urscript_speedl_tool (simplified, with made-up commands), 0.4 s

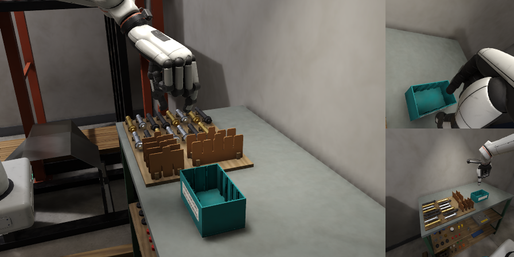R -51 287 821, 2 100 -3, 90 -3 -44, 25, tips 22 34 177, 22 99 178, 9 62 105, -14 57 94, -30 55 85. Base. Camera 553, -1 40 92, 100 3 0

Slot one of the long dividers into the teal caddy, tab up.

speedl(in_tool([0.250, -0.021, 0.095, -0.02, -0.04, 0.87]), a=5)
rq_move(237)
set_thumb([0.001, 0.015, -0.005])
set_index([0.000, -0.011, -0.003])
set_middle([0.000, 0.000, -0.004])
set_ring([-0.001, -0.001, -0.002])
set_little([-0.002, 0.000, -0.002])
set_base([0.000, 0.000, 0.000])
